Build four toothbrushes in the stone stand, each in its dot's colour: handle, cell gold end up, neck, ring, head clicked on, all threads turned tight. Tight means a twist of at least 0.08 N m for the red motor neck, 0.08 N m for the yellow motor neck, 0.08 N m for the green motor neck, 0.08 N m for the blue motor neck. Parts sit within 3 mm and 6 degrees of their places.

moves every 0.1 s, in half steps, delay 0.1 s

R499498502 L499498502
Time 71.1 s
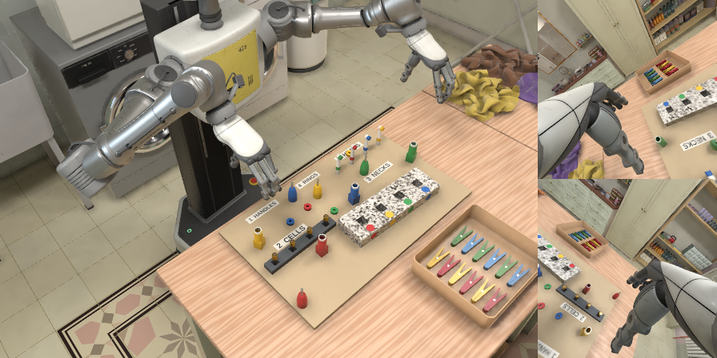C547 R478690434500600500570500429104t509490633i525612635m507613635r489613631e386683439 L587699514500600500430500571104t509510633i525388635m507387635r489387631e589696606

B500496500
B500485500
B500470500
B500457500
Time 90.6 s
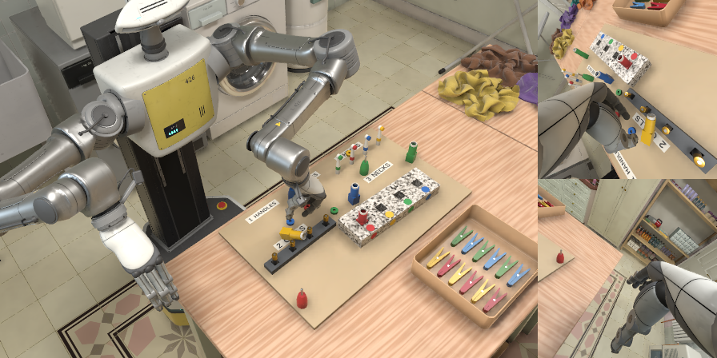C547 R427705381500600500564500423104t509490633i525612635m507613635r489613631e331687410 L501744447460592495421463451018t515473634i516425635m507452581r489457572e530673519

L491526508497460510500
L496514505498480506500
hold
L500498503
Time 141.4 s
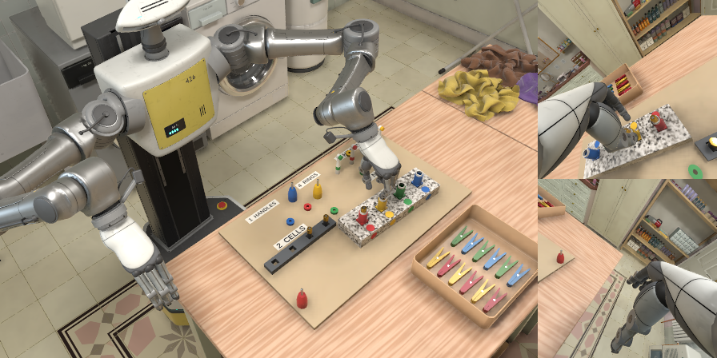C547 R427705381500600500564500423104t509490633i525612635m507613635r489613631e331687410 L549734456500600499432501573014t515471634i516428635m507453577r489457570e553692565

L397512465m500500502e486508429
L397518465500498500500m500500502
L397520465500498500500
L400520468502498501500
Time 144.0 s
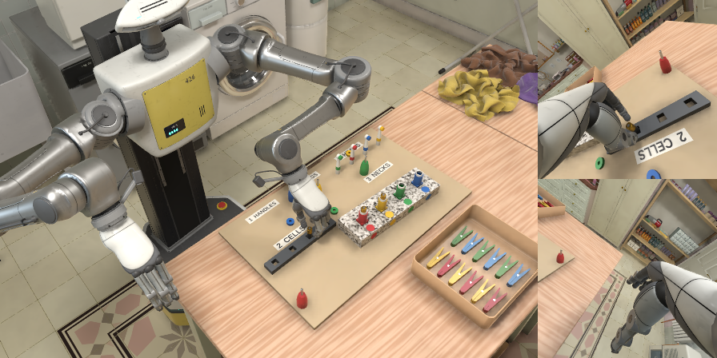C547 R427705381500600500564500423104t509490633i525612635m507613635r489613631e331687410 L509752442500600500430500571013t515470634i516429635m507453580r489457571e543703534

L500498503500498500500t500496500i500505500
L500498503500498500500t500497500i500505500
L499498504500496500500t500497500i500505500
Lt501497500i501505500
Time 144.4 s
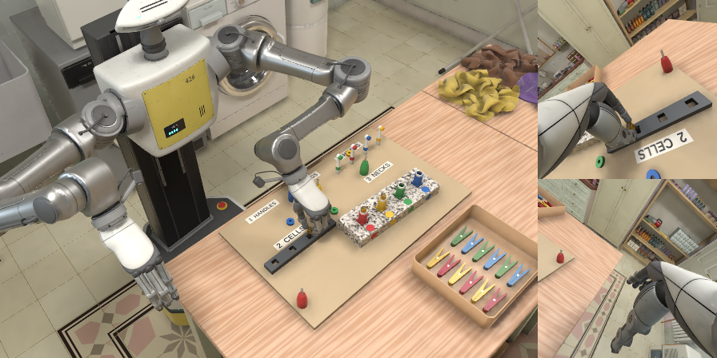C547 R427705381500600500564500423104t509490633i525612635m507613635r489613631e331687410 L509752442500600500428500570005t516465634i517435636m507453580r489457571e543703533

L499496502t501497500i501505500
L500482503t500499500i500503499
L502466504t501494498i501506497m500500499r500500498
L515446510t501489497i502510496m500500496r500500497
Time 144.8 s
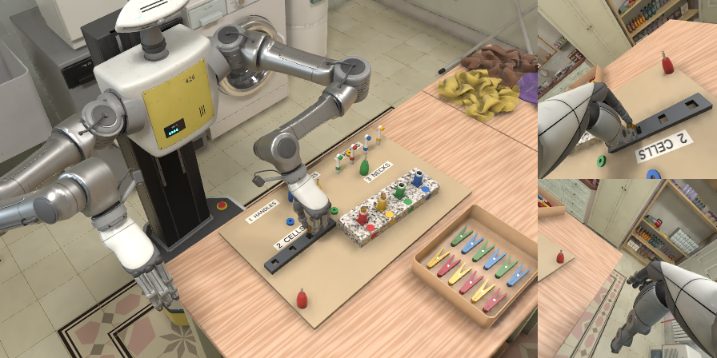C547 R427705381500600500564500423104t509490633i525612635m507613635r489613631e331687410 L509750442500600500428500569003t516465634i517438636m507453580r489457571e543702533

Re505504497 L533434517t501488496r500500497e511458524
L557436528t501489497i501510497m500500497r500500497e519454544
L576446536t501490497m500500497r500500497
L590458542498500499500t501490497m500500497r500500497
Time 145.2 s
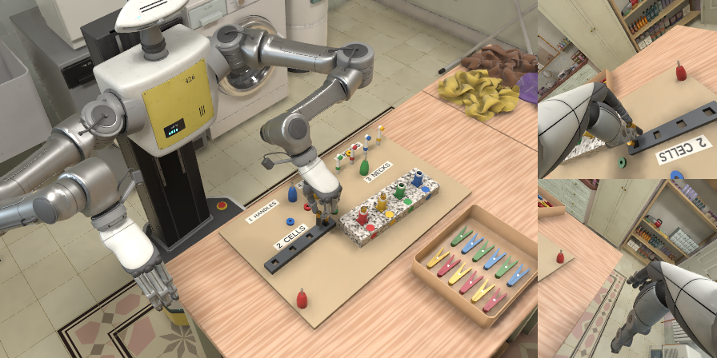C547 R427705381500600500564500423104t509490633i525612635m507613635r489613631e331687410 L517738446500600500428500569001t516463634i517438635m507453576r489457567e545694538

L596466544498502499500t501490497i502511496m500500497r500499497
L594472546498502499500t501490497m500500497r500499497
L596470544
L596470544t501490497m500500497r500499497e513486570
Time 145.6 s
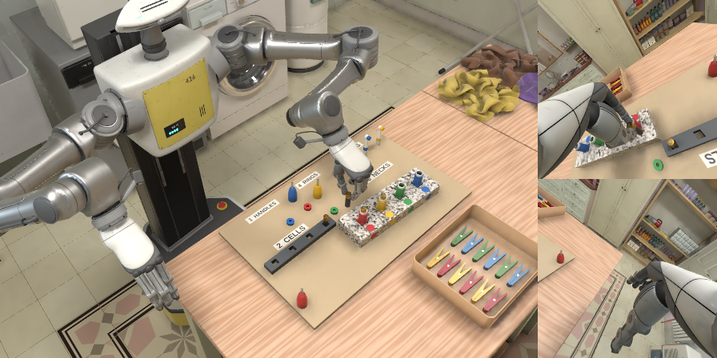C547 R427705381500600500564500423104t509490633i525612635m507613635r489613631e331687410 L537731454501600499429501570002t516463634i517438635m507452572r489456563e551691554

L596472544498502499500e508482563
L596480544t501489497m500499497r500499498e506488562
L594490546
L588502544498500499500
